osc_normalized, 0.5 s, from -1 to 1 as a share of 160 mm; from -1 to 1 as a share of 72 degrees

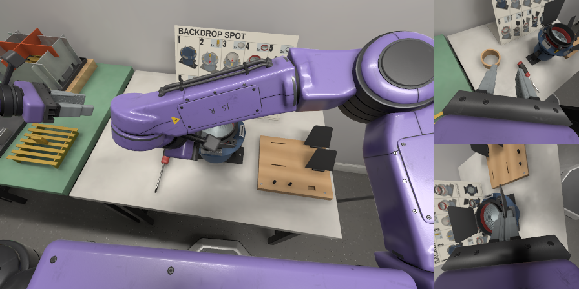R 373 44 995, 35 -45 -82, -90 7 -42, 5. L 453 382 1012, 55 -53 -65, -69 -72 0, 42. Base. Head 4 59. Camera 118 6 1415, 51 4 -86, 8 -100 0

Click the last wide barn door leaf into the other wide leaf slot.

[-0.001, 0.000, -0.102, 0.000, 0.000, 0.000, 0.99, 0.000, 0.000, 0.000, 0.000, 0.000, 0.000, 0.12, 0.000, 0.000, 0.000, 0.000, 0.000]
